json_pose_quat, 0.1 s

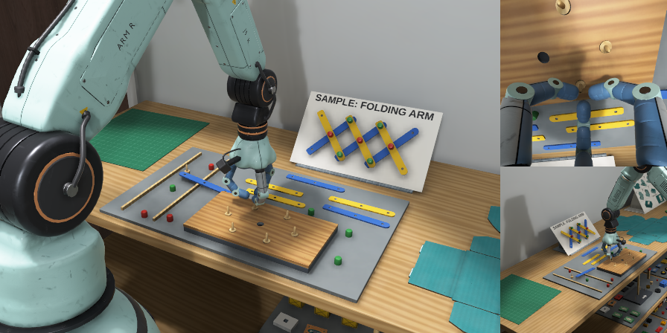R 454 -26 52, -1 0 -100, 64 77 0, 15, tips 0 -15 132, 13 8 133, -13 8 133. Base. Camera -335 -472 618, 76 44 -47, 49 -87 -1
{"arm": {"position": [0.454, -0.026, 0.052], "rotation": [0.004, -0.341, -0.940, 0.001], "gripper": 0.015, "thumb": [0.000, -0.015, 0.132], "index": [0.013, 0.008, 0.133], "middle": [-0.013, 0.008, 0.133]}, "base": [0.000, 0.000, 0.000]}

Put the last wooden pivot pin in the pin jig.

{"arm": {"position": [0.467, 0.009, 0.074], "rotation": [0.004, -0.311, -0.951, 0.001], "thumb": [0.000, -0.016, 0.132]}}
